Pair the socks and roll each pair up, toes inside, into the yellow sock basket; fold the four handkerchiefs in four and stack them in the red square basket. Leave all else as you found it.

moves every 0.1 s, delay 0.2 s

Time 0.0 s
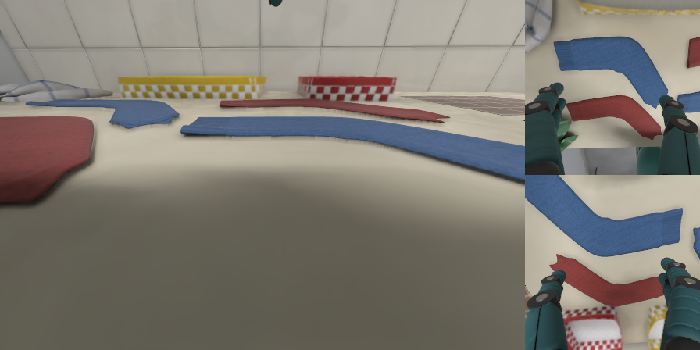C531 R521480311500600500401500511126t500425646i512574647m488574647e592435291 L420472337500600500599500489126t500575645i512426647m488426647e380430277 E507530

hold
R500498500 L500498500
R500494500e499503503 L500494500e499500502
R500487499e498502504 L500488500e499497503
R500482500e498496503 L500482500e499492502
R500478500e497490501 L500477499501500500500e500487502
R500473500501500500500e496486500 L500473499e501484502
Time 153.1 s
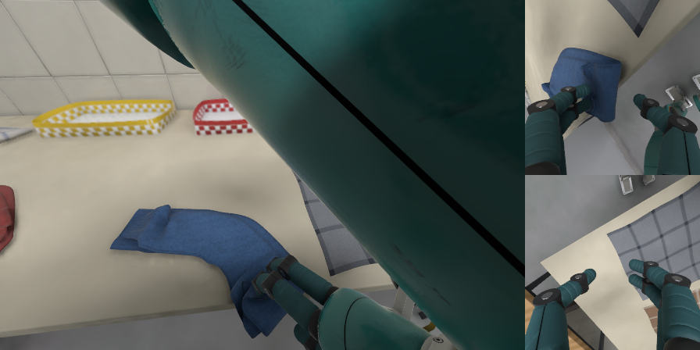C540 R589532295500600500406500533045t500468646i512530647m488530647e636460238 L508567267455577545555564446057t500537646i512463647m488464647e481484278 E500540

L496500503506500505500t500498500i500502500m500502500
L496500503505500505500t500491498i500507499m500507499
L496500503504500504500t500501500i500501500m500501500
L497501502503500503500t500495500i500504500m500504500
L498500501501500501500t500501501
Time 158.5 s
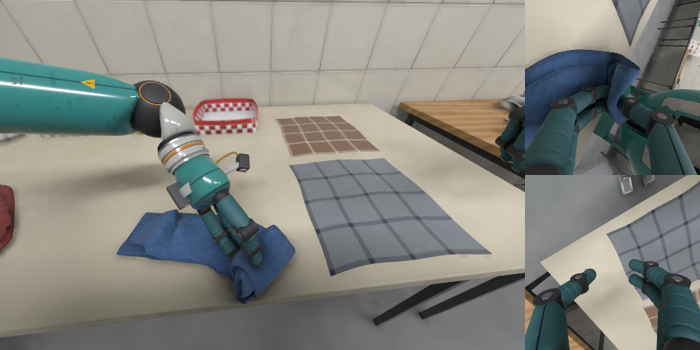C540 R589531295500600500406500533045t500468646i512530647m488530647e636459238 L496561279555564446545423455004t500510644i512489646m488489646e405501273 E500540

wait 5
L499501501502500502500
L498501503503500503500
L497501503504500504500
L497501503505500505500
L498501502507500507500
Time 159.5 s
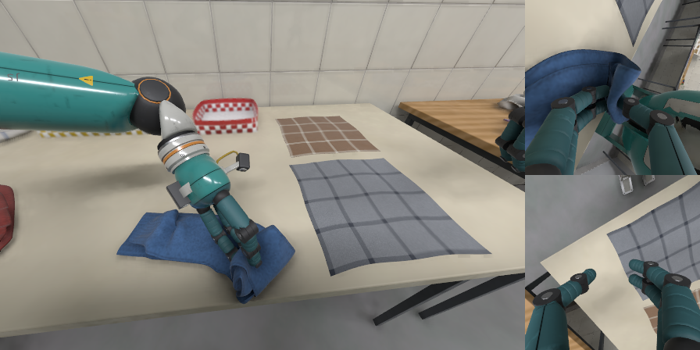C540 R589531295500600500406500533045t500468646i512530647m488530647e636459238 L495562280552567447548426453004t500510644i512489646m488489646e405500274 E500540

L499500501509500508500
L499499500509500508500
L499500500507500508500
L500500500507500508500
L500500500507500507500t500491496
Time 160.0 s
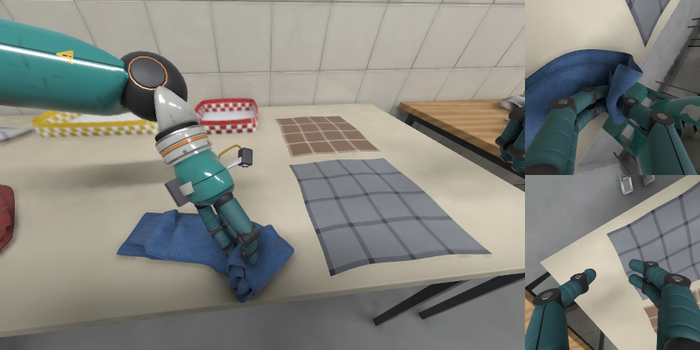C540 R589531295500600500406500533045t500468646i512530647m488530647e636459238 L494562281543580458557440444004t500510644i512489646m488489646e404494276 E500540

L500499500508500508500t500493497i500506498m500506498
L499500500509500509500t500494498i500505498m500505498
L499499501508500508500t500497499i500503499m500504499
L499500502507500507500t500503501i500498500m500498500
L498500502506500506500t500508501i500494500m500495500
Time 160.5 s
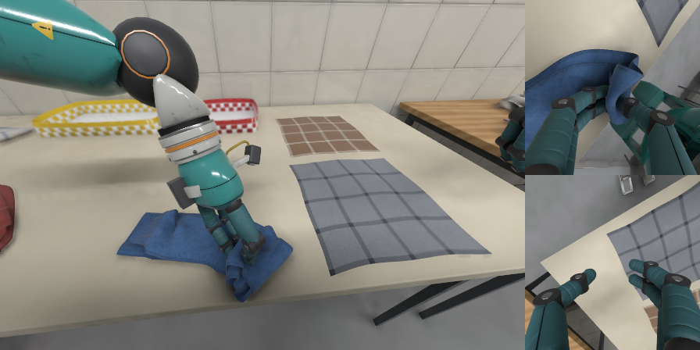C540 R589531295500600500406500533045t500469646i512530647m488530647e636459238 L493562281530591470564458436005t500510644i512489646m488488646e407488280 E500540

L498500501505500506500i500495500m500495500
L498500501505500506500t500510501i500492501m500492501
L498500502506500506500i500495501m500495501
L498500502506500505500t500506500i500494500m500494500
L499500502505500505500i500496500
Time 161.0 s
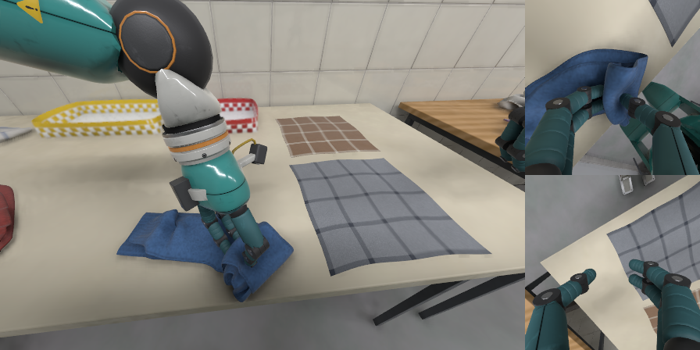C540 R589531295500600500406500533045t500469646i512530647m488530647e636460238 L492562283519596480569472433022t500520646i512482647m488481647e411484283 E500540

L498500501505500506500t500504500i500494500m500495500
L498498501505500506500i500496500m500496500e510490505
L499491501506500506500t500504500i500496500m500496500
L500483501506500506500t500504500i500497500m500496500
L500478500506500506500t500504500i500496500m500496500
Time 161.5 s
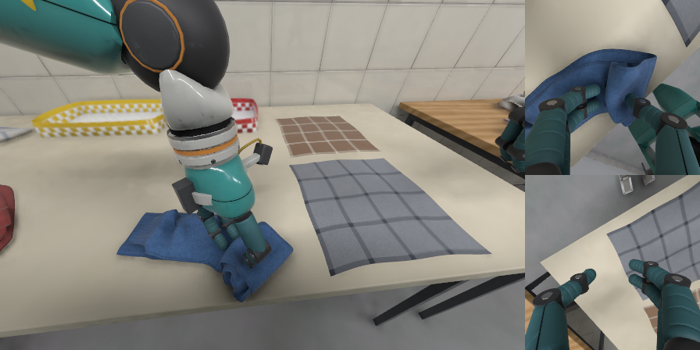C540 R589531295500600500406500533045t500468646i512530647m488530647e636460238 L491562284509599490571486431034t500526646i512475647m488475647e415480285 E500540

L501474500507500507500t500503500i500496500m500496500
L501476500507500507500t500503500m500497500
L501480500506500506500i500498500
L500489500
L500496500
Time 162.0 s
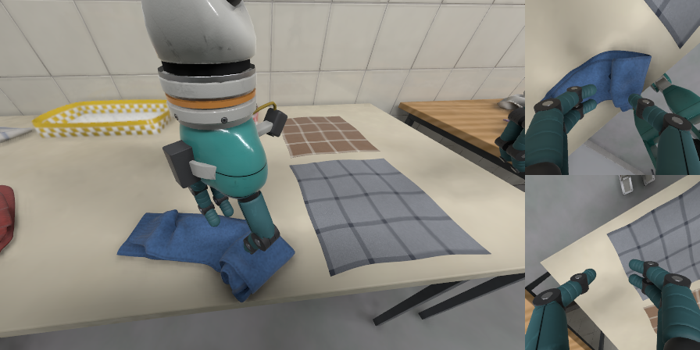C540 R589532295500600500406500533045t500468646i512530647m488530647e636460238 L491550284498600502571503430044t500531646i512470647m488470647e421471288 E500540

L499500500500500501500
hold
hold
L506505496502500502500
L510509492504500503500i500499500m500499500
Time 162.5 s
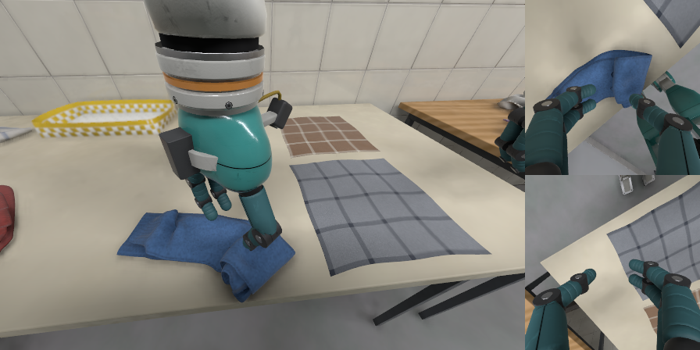C540 R589532295500600500406500533045t500469646i512530647m488530647e636460238 L491548284495600504571506430046t500532646i512469647m488469647e423468288 E500540

L512512491504500504500
L512512491504500505500
L512512491505500505500
L512511491505501504500t500501500i500499500m500499500
L511511492505500504500
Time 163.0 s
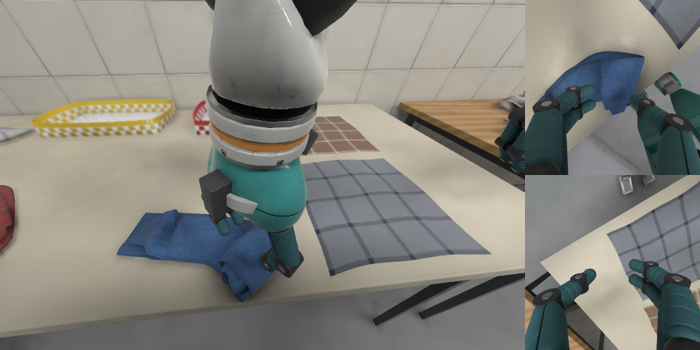C540 R589532295500600500406500533045t500468646i512530647m488530647e636460238 L496553280488599510570516431046t500532646i512469647m488469647e433471290 E500540

L509511493504500504500
L506510495
L503509497
L501508498
L501508499
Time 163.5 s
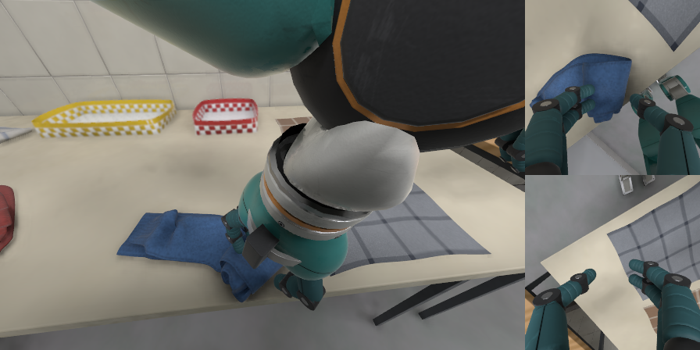C540 R589532295500600500406500533045t500468646i512530647m488530647e636460238 L501559277483597517569524432048t500533646i512468647m488468647e445475290 E500540

L500508501499500499500
L500507501
L500505500
Li500501500
Lm500501500
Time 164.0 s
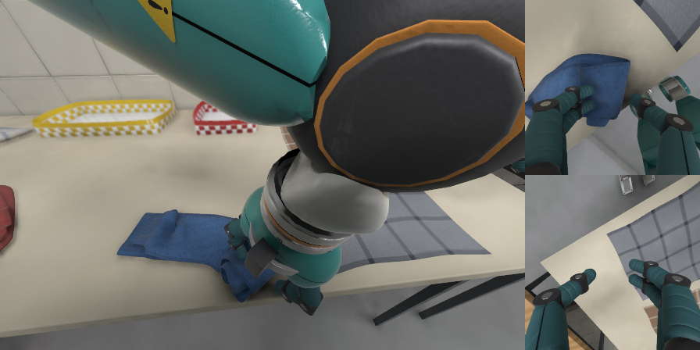C540 R589532295500600500406500533045t500468646i512530647m488530647e636460238 L501563277483597516569523432048t500533646i512468647m488468647e445478290 E500540

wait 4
L500501500
hold
L500501500
L500501500
hold
L500501500
hold
hold
hold
L499500500499500499500
L499500501
L498501501501500500500t500496499i500504499m500503499
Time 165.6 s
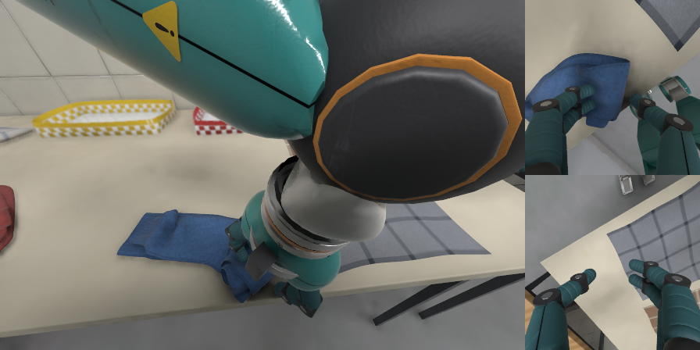C540 R589532295500600500406500533045t500468646i512530647m488530647e636460238 L501563277483597516569523432048t500533646i512468647m488468647e445479289 E500540

L499501501503500502500t500497500i500504500m500504500
L499500501503500503500i500502500m500502500
L499500502503500503500t500494499i500505499m500505499
L499501502503500503500t500499500i500501500m500501500
L499501501503500503500t500496500i500503500m500503500
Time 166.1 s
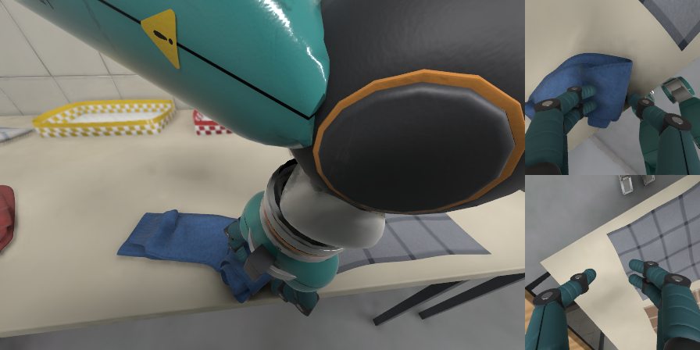C540 R589532295500600500406500533045t500469646i512530647m488530647e636460238 L500563277482597518569526432042t500530645i512471646m488471646e446479289 E500540

L499500501503500503500
L498500502504500504500t500496500i500504500m500504500
L498501502504500504500t500496500i500504500m500504500
L499501501503500503500t500496500i500504500m500504500
L499501501503500503500t500496500i500504500m500504500
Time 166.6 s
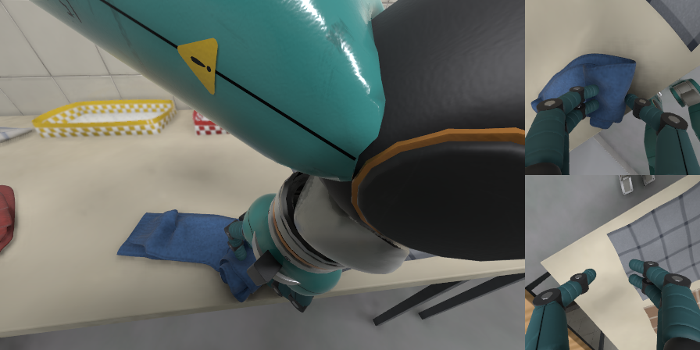C540 R589532295500600500406500533045t500468646i512530647m488530647e636460238 L499563278476594524567534434034t500525645i512474646m488475646e450478289 E500540

L499500501503500503500t500496500i500504500m500504500
L499500501504500503500t500496500i500504500m500504500
L498500501503500503500i500504500m500504500
L499501501502500502500t500500501i500501500m500501500
Lt500495498i500503499m500503499
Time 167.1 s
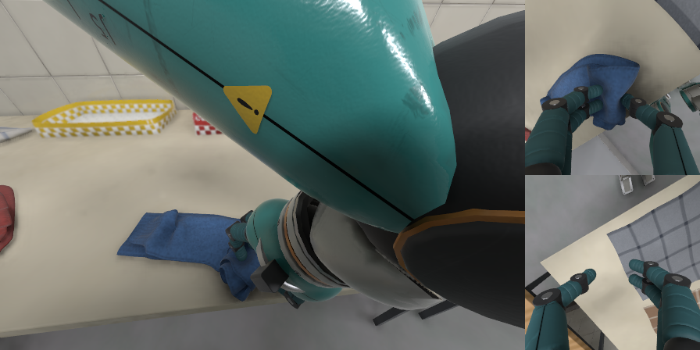C540 R589532295500600500406500533045t500469646i512530647m488530647e636460238 L499563279471591530565542436023t500519645i512480646m488480646e455478288 E500540

Lt500490496i500507498m500507498
Lt500487495i500510497m500509497
L500500500
Lt500492497i500508498m500507498
Lt500492497i500508498m500508498
